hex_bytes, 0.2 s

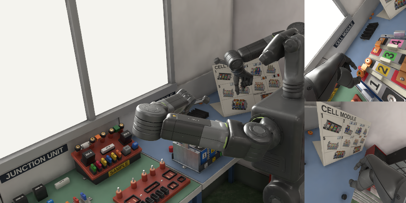R 398 671 1528, 0 100 0, 68 0 73, 21, tips 15 22 124, 15 72 126, 6 44 74, -10 41 66, -22 39 59. L 71 728 1261, 0 100 -1, 27 -1 -96, 13, tips 15 -27 124, 15 -67 125, 7 -44 74, -10 -40 66, -21 -39 60. Base. Camera 1724, -3 41 91, 100 8 0

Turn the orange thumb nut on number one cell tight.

7FC7FC7FD800800800C908008008008008008008008008008008008008008008008078097F57F9808369EEB80A8167F48007EE7F58008008008008007F37FB7FD7F1800800800
